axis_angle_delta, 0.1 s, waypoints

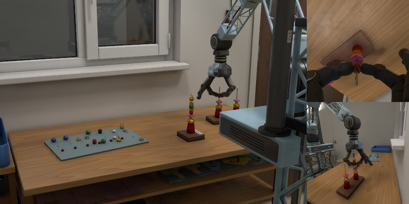R 758 -154 136, 0 0 -100, 74 67 0, 12, tips 0 -20 157, 30 95 176, 0 15 159, -30 108 170. Base. Camera -875 940 629, 88 -39 -26, -41 -91 0

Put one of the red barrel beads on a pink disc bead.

position: 0.0 0.0 -1.7; rotation: 0.98 -0.15 0.16 0.4; gripper: 1.4; thumb: 0.0 -0.1 0.0; index: 0.0 0.0 0.0; middle: 0.0 0.1 0.0; ring: 0.0 0.0 0.0
base: 0.0 0.0 0.0
